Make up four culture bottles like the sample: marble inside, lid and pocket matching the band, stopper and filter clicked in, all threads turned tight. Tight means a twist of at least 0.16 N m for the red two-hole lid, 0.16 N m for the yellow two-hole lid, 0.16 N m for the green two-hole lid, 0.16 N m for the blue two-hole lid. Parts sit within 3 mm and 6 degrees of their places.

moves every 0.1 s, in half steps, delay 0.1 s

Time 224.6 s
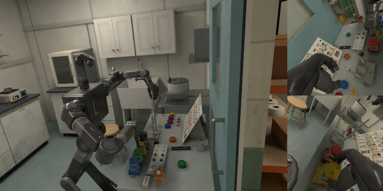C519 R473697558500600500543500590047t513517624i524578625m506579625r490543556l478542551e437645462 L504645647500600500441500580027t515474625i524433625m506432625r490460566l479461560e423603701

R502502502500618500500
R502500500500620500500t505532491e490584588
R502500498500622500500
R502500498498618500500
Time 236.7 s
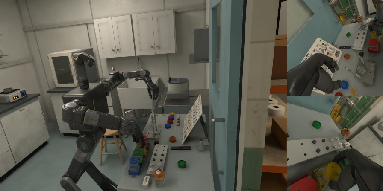C519 R474698558500600499537499407049t509514624i525577625m507579626r490543556l478542551e462633506 L504645647500600500441500580027t515474625i524433625m506432625r490460566l479461560e423603701

R500494498t500498500i500502500m500502500
R498480498t502494500i500507500m500506500r500499502l500499501
R502466496500500500500t504490500i499509500m499509500r500497503l501498505e508476500
R518466482500496500500t505494500i499507500m499506500r500498506l500499504e506476486
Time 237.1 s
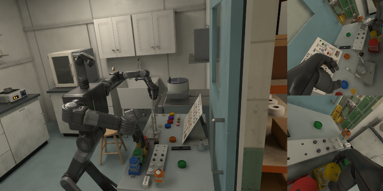C519 R474696558500600500538500408055t509511624i525580625m507582626r490542556l478541551e462632505 L504645647500600500441500580027t515474625i524433625m506432625r490460566l479461560e423603701

R543474465500490500500t504498500r500499504l501498504e499490464
R569486441500486500500r500500503l500499504e493492440
R590494426500482500500r500500502l501499504e493476434
R602502414500478500500r500500502l500501503e493464432
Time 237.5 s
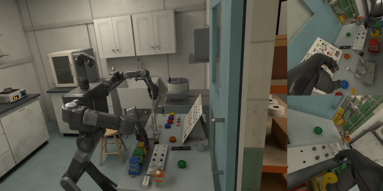C519 R481691552500600500544500410067t514505624i524587625m506588626r490540561l479539556e462629499 L504645647500600500441500580027t515474625i524433625m506432625r490460566l479461560e423603701

R602512416500478500500t500501500r500500502l501500502e491468440
R587534428500480500500r500500502l500500501
R571554441500484498500r500500502
R543562463500490498500r500500502
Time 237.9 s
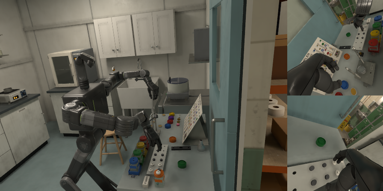C519 R501694536499600500556500417067t515506624i524587625m506588626r490540564l479539559e460624486 L504645647500600500441500580027t515474625i524433625m506432625r490460566l479461560e423603701

R518556482
R502534496
hold
hold
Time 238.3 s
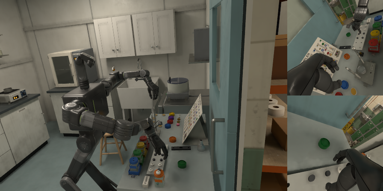C519 R507705531499600500560500420066t515506624i524587625m506588626r490540566l478539559e459629485 L504645647500600500441500580027t515474625i524433625m506432625r490460566l479461560e423603701

hold
R498502498t500506500i500495500m500495500
R498506498
R498510498500498500500t500506500i500495500m500495500
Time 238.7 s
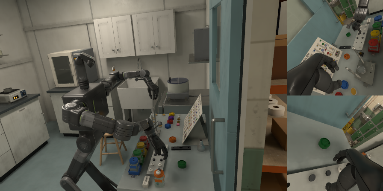C519 R507705531500600500559500420065t515507624i524586625m506587626r490540566l478539559e459629485 L504645647500600500441500580027t515474625i524433625m506432625r490460566l479461560e423603701

R498512500t500505500i500495500m500495500
R498514500t500504500i500495500m500495499
R498516500t500504500i500495500m500494499e502504508
R498514498t500504500i500495500m500495500
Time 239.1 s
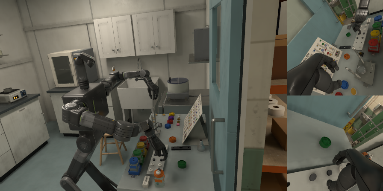C519 R507708531500600500560500420051t515514624i524579625m506580626r490540566l478539559e458630486 L504645647500600500441500580027t515474625i524433625m506432625r490460566l479461560e423603701

R500512498t500504500i500495500m500496500
R500512498t500504500i500495500m500496500
R498512498t500503500i500495500m500495500
R498510498t500504500i500495500m500495500
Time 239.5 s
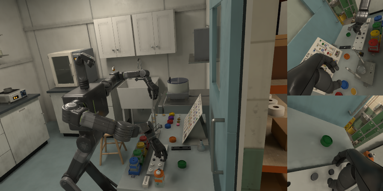C519 R507711531500600500560500420041t515518624i524573625m506575625r490540566l478539559e458631487 L504645647500600500441500580027t515474625i524433625m506432625r490460566l479461560e423603701

R498506498i500495500m500496500
R498504500t500504500i500495500m500495500
R498502500t500504500i500495500m500495500
Rt500504500i500495500m500495500
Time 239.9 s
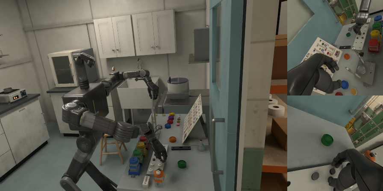C519 R507712531500600500560500420031t515522624i524567625m506569625r490540566l478539559e458632487 L504645647500600500441500580027t515474625i524433625m506432625r490460566l479461560e423603701

Rt500504500i500495500m500495500
Rt500504500i500494500m500495500
Rt500504500i500494500m500495500
Rt500504500i500494500m500495500
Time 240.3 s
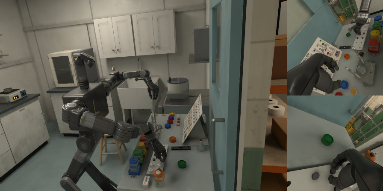C519 R507712531500600500560500420021t515527624i524562626m506563625r490540566l478539559e458633487 L504645647500600500441500580027t515474625i524433625m506432625r490460566l479461560e423603701

Rt500504500i500494500m500495500
Rt500504500i499494500m500495500
Rt500501500i499498499m500499500
Rt500506498i499497498m500498498r500500499
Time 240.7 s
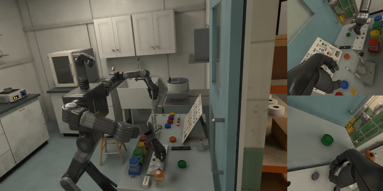C519 R507712531500600500560500420012t515530625i524556626m506558626r490540566l478539559e458633487 L504645647500600500441500580027t515474625i524433625m506432625r490460566l479461560e423603701

R498500498t501510497i499495497m500496497r500500497l501500497
R498494498i499495498
R500482498t501507498i499496499m500497499r500500497
R500468498r500500497l501500497
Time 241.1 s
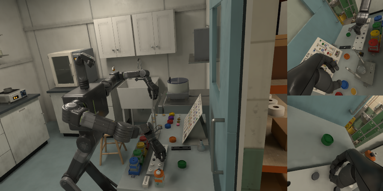C519 R507712531500600500560500420011t515531624i524556625m506557625r490540564l479539557e458633487 L504645647500600500441500580027t515474625i524433625m506432625r490460566l479461560e423603701

R488444494t500506499m500498499
R470416485t500505499r500500497e499450462
R445406475i499497499r499501498l500501499e491442446
R413418460e479450432
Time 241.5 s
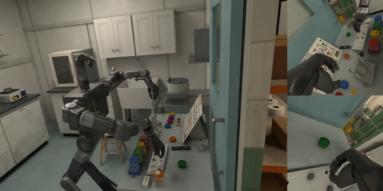C519 R505702530500600500560500420011t515530624i524556626m507558625r491540560l480539555e458627483 L504645647500600500441500580027t515474625i524433625m506432625r490460566l479461560e423603701

R389442450e468470425
R377462443t501505499r500501499l500501500e460484425
R377474443r500501500e455490429
R379480446e455492437
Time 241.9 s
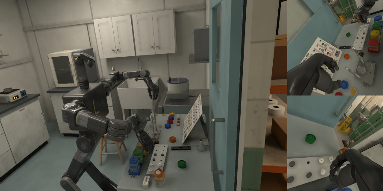C519 R485689522501600500560500420011t515530624i524556626m507558625r490541559l479540554e452620468 L504645647500600500441500580027t515474625i524433625m506432625r490460566l479461560e423603701

R399488456
R427502468
R458512481
R482508490
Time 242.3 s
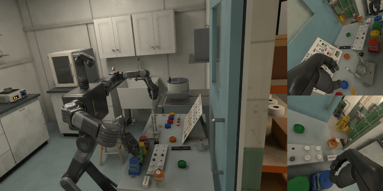C519 R465687513501600500560500420012t515530624i524556626m507558625r490541559l479541554e444619458 L504645647500600500441500580027t515474625i524433625m506432625r490460566l479461560e423603701

R496502496
Rt500505499m500499500
hold
hold
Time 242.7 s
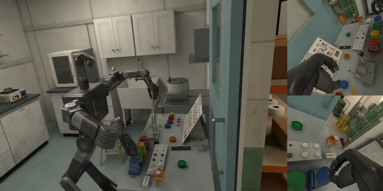C519 R463688512500600500560500420012t515530624i524556626m507558625r490541559l479541554e443620457 L504645647500600500441500580027t515474625i524433625m506432625r490460566l479461560e423603701

hold
R500500498t501504499i500498499
Rr500500501
Rl500499501
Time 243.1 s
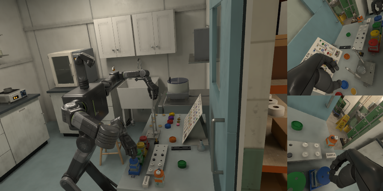C519 R463688512500600500560500420012t515530624i524556626m507558625r490541559l479541554e443620457 L504645647500600500441500580027t515474625i524433625m506432625r490460566l479461560e423603701

R500500498
hold
hold
R500506498t500506498i499497499m499497499
R500512500t501510497i499495498m499495498r500500499l501501499
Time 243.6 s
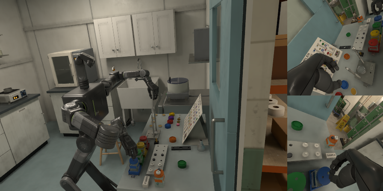C519 R463688512500600500560500420012t515530624i524556625m507558625r490541560l478540555e443620457 L504645647500600500441500580027t515474625i524433625m506432625r490460566l479461560e423603701

R500516500t501511497i498494498r500501497l501501498
R500514498t501511497m500495498
R500512498l500501498
R500510498t501511497i499493498m500495498r500501498l500501498
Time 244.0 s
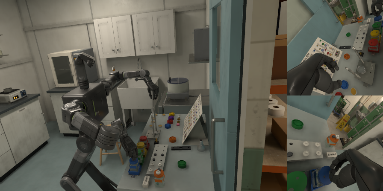C519 R463691512500600500560500420010t515532624i524556625m506557625r490542558l479541553e443622457 L504645647500600500441500580027t515474625i524433625m506432625r490460566l479461560e423603701

R500510498
R500508498t501512497
Rm500494498
hold
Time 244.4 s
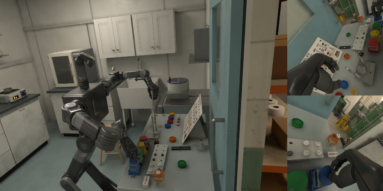C519 R463693512500600500560500420010t515531624i524555626m506557625r490543556l478542551e443623458 L504645647500600500441500580027t515474625i524433625m506432625r490460566l479461560e423603701

Rt501513496m500494497
hold
hold
R500498498t500507498i499497499m500497499
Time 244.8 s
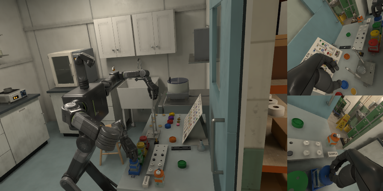C519 R463693512500600500560500420010t515532624i525556626m506557625r490543556l478542551e443623458 L504645647500600500441500580027t515474625i524433625m506432625r490460566l479461560e423603701

R500496498t500499500i500499500m500500501
Ri500501500m500501500
Rt500498500i500502500m500501500
R498496498t500498500i500503500m500502500
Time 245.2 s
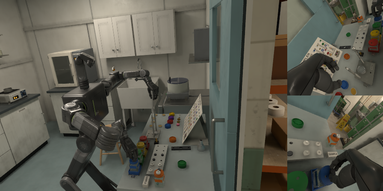C519 R464693512500600500560500420012t515530624i525556626m507558626r490543556l478542551e443623458 L504645647500600500441500580027t515474625i524433625m506432625r490460566l479461560e423603701

R498494498t500498500i500503500m500503500
R500488498t500496500i500508500m500507500r500499502l500498502
R502482496t500498500i499507499r500497504l501497503
R510484484t500501500m500504500r500498506l500498505
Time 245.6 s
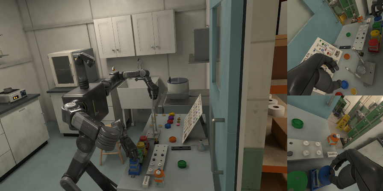C519 R463692512500600500560500420019t515527624i525560626m507562626r490543557l478541551e443623457 L504645647500600500441500580027t515474625i524433625m506432625r490460566l479461560e423603701

R517494474i499502500e486482480
R514506478r500500503e490488486
R504514488r500500502l500500502e496500494
R498516498r500500502e502508504
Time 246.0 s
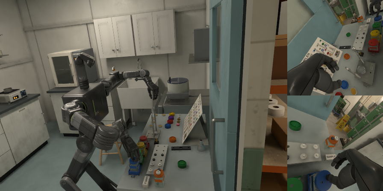C519 R466691509500600500560500420023t515528624i524566625m507566626r490540563l478539556e441620455 L504645647500600500441500580027t515474625i524433625m506432625r490460566l479461560e423603701

R496520498500500500500r500500502l501500502
R496526498r500500502
R496534496l501500502
R496536494t501497502
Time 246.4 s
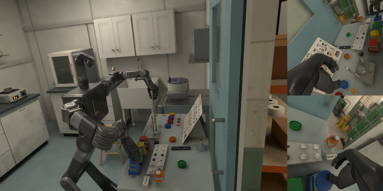C519 R466692509501600501560500420021t514530623i524566626m507566626r490540565l479539558e441620454 L504645647500600499441500580027t515474625i524433625m506432625r490460566l479461560e423603701

Rl500500501
R498534492t502495503
Rt502494503
Rt502493503
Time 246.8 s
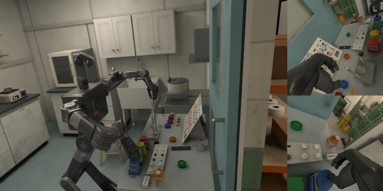C519 R466692509501600502561501420019t514532623i524566626m507566626r490540566l479539560e440621454 L503645647500600500441500580027t515474625i524433625m506432625r490460566l479461560e423603701

R498522494t502485503i500506500m500506500
R500502494t503481503i500508500m500508500
R500484494t503480502
R500470500t502481501e508482502
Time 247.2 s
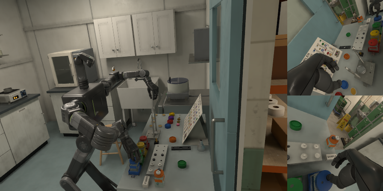C519 R466691508500600501560501420028t515528624i524570626m507570626r490540566l479539560e440620454 L504645647500600500441500580027t515474625i524433625m506432625r490460566l479461560e423603701

R506466508t499497499e514480510
R520476520t498506499e524486520
R541496537t498508499e537498539
R567512555t499506500
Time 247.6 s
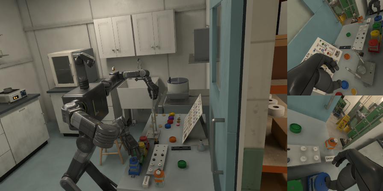C519 R468686510500600500560500420045t516513625i524574626m507574626r490540566l479539560e443617456 L504645647500600500441500580027t515474625i524433625m506432625r490460566l479461560e423603701

R583526570t500503500
R588536576
R585546574e546530587
R575558566e536534583
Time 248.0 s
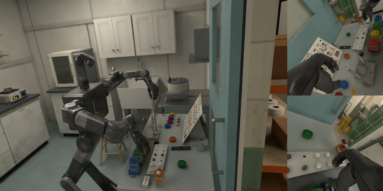C519 R483691523500600500560500420039t515519625i524574626m507574626r490540566l479539560e453621470 L504645647500600500441500580027t515474625i524433625m506432625r490460566l479461560e423603701

R553562547e523536566
R530556525e509534542
R512538508e502522520
Re500512508
